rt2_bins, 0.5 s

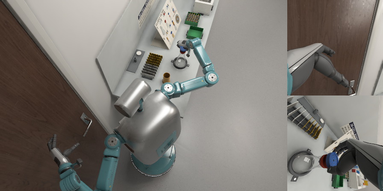R 299 -671 1015, 6 -35 -93, 100 7 4, 49, tips 11 14 124, 24 77 125, 5 78 125. L 204 408 1327, 57 -60 -56, -82 -45 -34, 96, tips 15 12 123, 21 -106 124, 4 -106 125. Base. Camera -261 260 2262, 35 -29 -89, -70 -71 -5

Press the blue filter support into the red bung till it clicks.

0 128 128 138 128 128 128 164 128 128 128 128 128 128 128 128 128 128 128 128 128 128 128 0 128 128 128 128 128 128 128 128 128 128 128 128
